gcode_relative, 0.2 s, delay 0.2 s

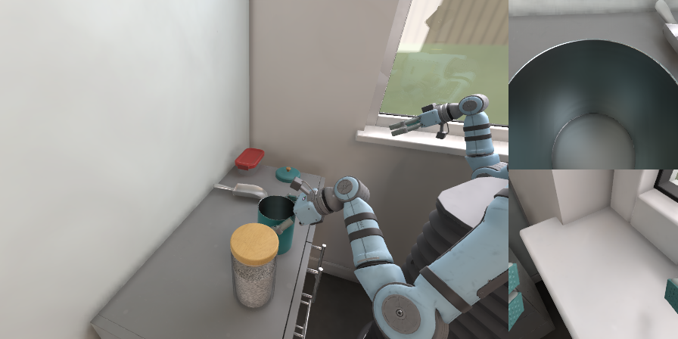R 546 -195 221, 80 17 -58, 20 -98 0, 120. L 405 455 90, 57 53 -63, 68 -74 0, 105. Camera -19 711 542, 78 -36 -51, -41 -91 1

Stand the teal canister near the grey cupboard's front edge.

T2 G91 G1 X0.0 Y0.0 Z0.0 A0.2 B0.0 C0.0 S120.0
